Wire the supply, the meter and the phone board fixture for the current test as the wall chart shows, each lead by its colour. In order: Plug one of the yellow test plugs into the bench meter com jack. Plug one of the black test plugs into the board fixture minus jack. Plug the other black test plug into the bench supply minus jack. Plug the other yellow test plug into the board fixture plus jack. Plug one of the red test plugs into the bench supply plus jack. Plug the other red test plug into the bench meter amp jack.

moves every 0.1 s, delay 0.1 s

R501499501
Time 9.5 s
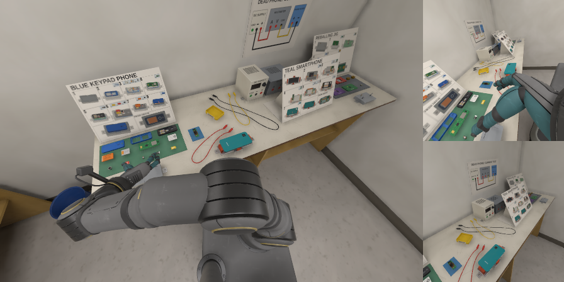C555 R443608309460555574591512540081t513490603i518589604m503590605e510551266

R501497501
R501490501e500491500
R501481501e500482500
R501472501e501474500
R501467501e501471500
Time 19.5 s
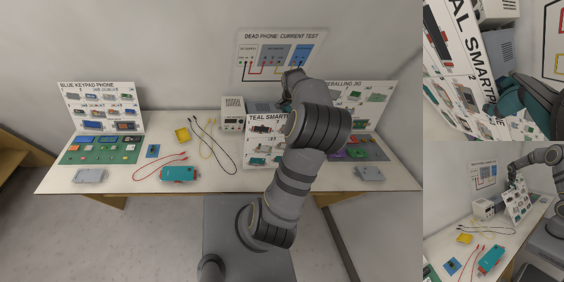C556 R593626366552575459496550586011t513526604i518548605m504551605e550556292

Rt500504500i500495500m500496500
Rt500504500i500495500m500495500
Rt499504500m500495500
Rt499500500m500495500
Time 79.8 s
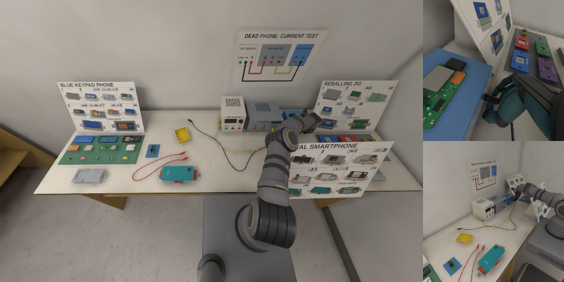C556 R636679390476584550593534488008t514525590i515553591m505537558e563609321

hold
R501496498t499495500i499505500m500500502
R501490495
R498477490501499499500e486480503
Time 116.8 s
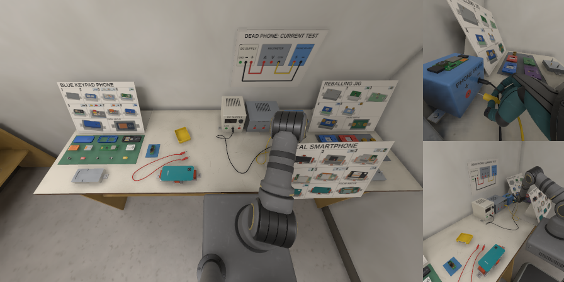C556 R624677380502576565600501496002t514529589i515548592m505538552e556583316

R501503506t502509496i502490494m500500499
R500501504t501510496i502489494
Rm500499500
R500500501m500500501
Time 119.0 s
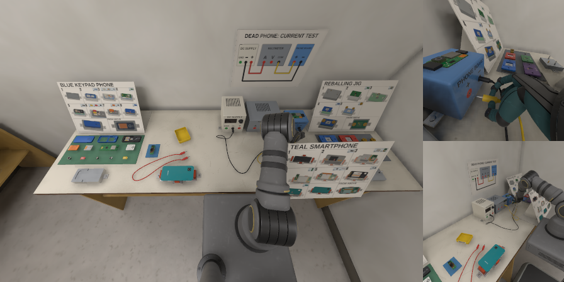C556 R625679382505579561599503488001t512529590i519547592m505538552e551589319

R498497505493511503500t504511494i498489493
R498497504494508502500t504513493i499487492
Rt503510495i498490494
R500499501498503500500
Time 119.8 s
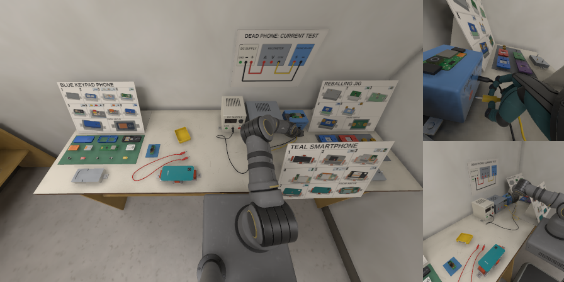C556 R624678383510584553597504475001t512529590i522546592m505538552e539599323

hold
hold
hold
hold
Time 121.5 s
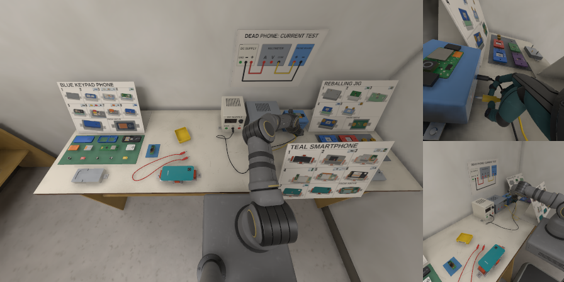C556 R624678384504588547591516462001t512529591i522546592m505538552e542602324

R500499506
R500499505
Rt506511494i496490493
Rt503511494i495490494
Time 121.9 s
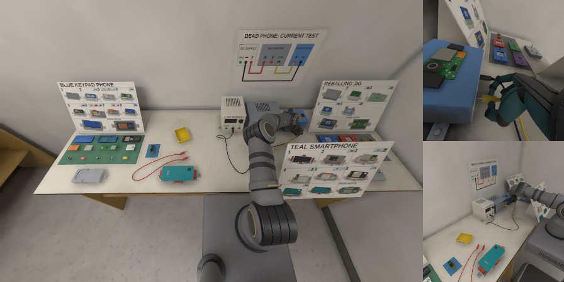C556 R624678386504589546591516461001t512529591i522546592m505538552e543604324

Rt504513493i497488492
Rt505516491i501486490
Ri499486491
Rt505513494i500489493
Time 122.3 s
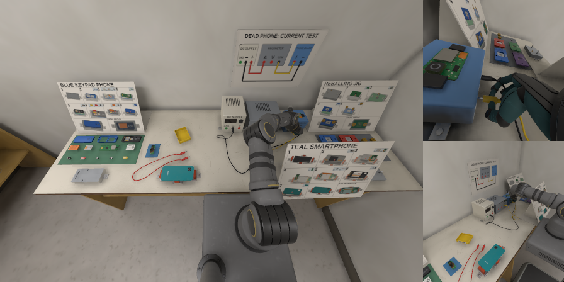C556 R624678386504589546591516461001t511528591i518547592m505538552e543604324

Rt506515492i502487491
Rt506517491i503485490
R501500500t507520488i504483487
R501500502t507522487i504481486
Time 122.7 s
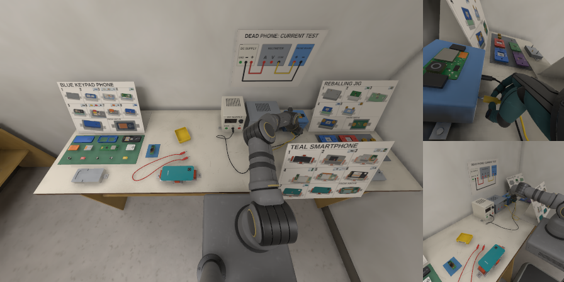C556 R624678386504589546591516461001t510528591i516546592m505538552e543604324

R501500504t507523485i504481485
R501500505
R500500505
hold
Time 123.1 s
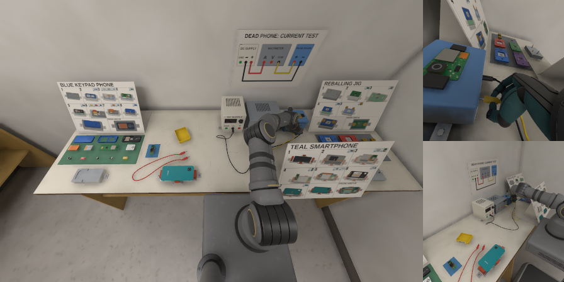C556 R624678387504589546591516461000t509529590i516546591m505538552e543605324

R499499504
hold
Rt508521487
hold
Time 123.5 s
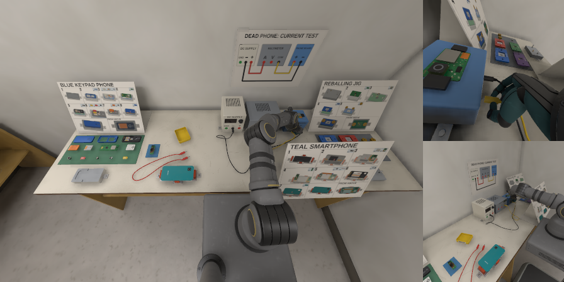C556 R624678388504589546591516461000t509530590i516546591m505538552e544605325

R499500503
Rt507517490i503484489
Rt503507497i501493496
Rt500499500i500500501
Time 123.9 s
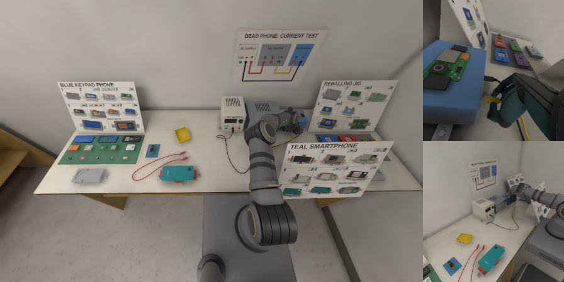C556 R624678388504589546591516461000t508530590i516546591m505538552e544605325

Ri500501500
Rt500498500i500501500
Rt501498500i500502499
Rt501495500i499505499m500500501
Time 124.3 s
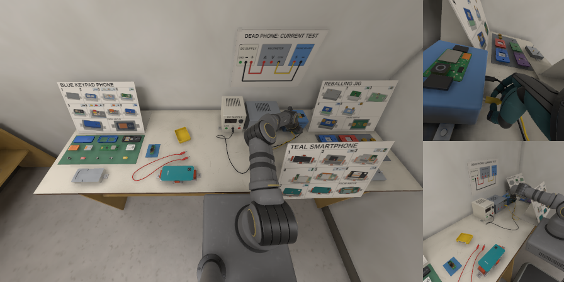C556 R624678388504589546591516461003t508528590i515549592m505538552e544605324

Rt504493501i499508499m500499504
Rt504496500m500500505
Rt505499500i500503500m500500505
Rt503501500m500500505
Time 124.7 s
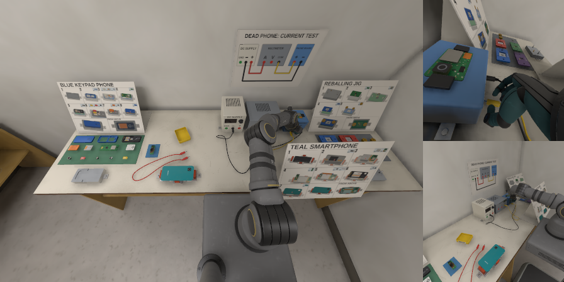C556 R624678388504589546591516461012t511522590i515556591m505538556e544606324

Rm500499504
Rm500499503
Rm500499502
Rt501500500
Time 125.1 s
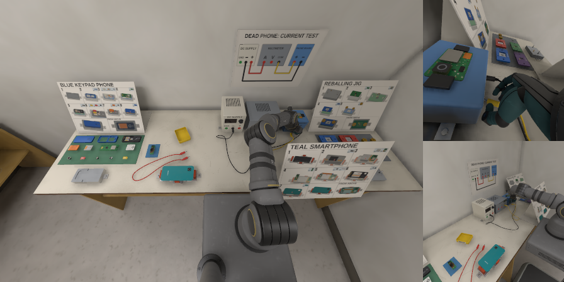C556 R624678388504589546591516461011t514523590i515556591m505537561e544606324

hold
hold
R501500499501496500500
R501500499502492500500
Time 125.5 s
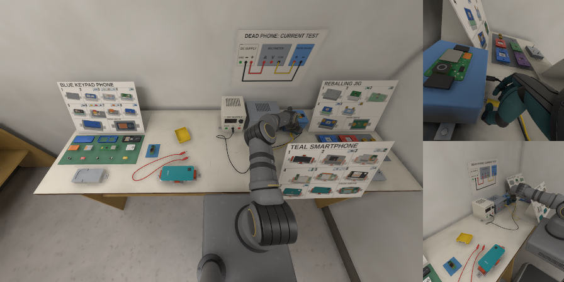C556 R624678388504589546591516461011t515523590i515556591m505536562e544606324

R501499498502489500500
R501499498502487500500
R501499497502487500500
R502500497502487500500
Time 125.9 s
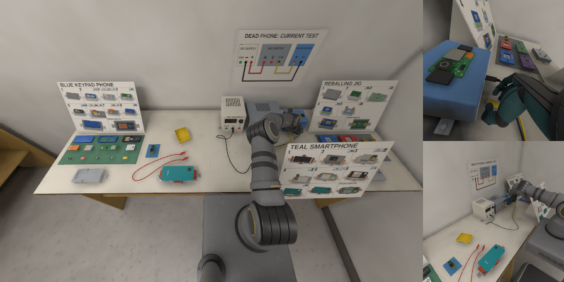C556 R624678388499588548595517472011t515523590i515556591m505536562e545602324

R501500498502487500500
R502499498502487500500
R501499498503486500500
R501499498503487500500
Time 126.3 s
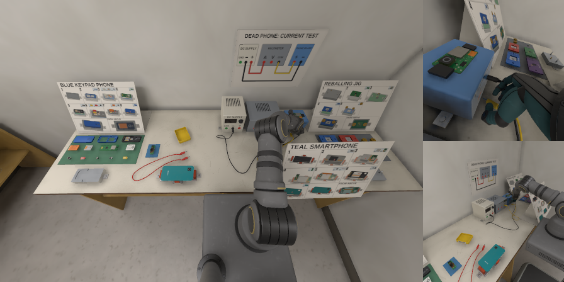C556 R624678387492587549598517486011t515523590i515556591m505536562e549596322

R501499499502490500500
hold
hold
hold
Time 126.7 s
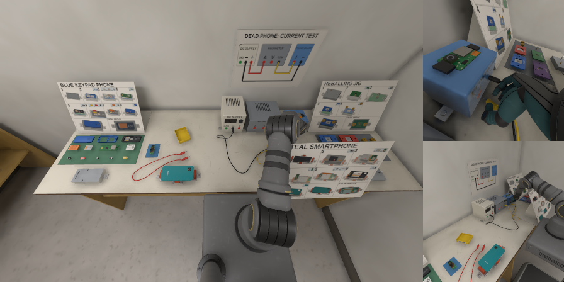C556 R624678387487586550598517496011t515523590i515556591m505536562e556591319

hold
hold
Rt500505500i500495500
hold
Ri500495500
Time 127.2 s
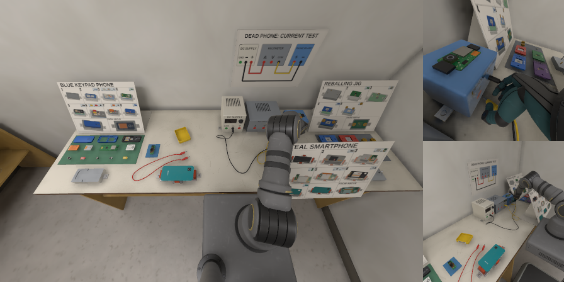C556 R624678387487586550598517497008t515525591i515554592m505536562e556590319

Ri501495500
Ri501495500
Rt500501500i501495500
Rt500502500i500495500
